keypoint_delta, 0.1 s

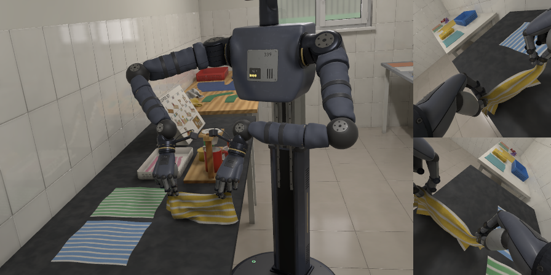R -162 592 1248, 11 99 7, -22 10 -97, 0, tips 15 42 125, 24 50 126, 6 51 126, -10 43 56, -22 42 51. L 6 586 1191, -12 98 15, 45 -9 89, 0, tips 17 -43 122, 22 -57 125, 8 -54 124, -10 -43 56, -22 -42 51. Base. Camera 706, -3 31 95, 100 8 0

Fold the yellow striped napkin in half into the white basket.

R494515481502498509502500510t505533483i495483492m499483490r500500500l500500500 L493516480503498509503500509t503475487i498516493m498511494r500500500l500500500 B500500500
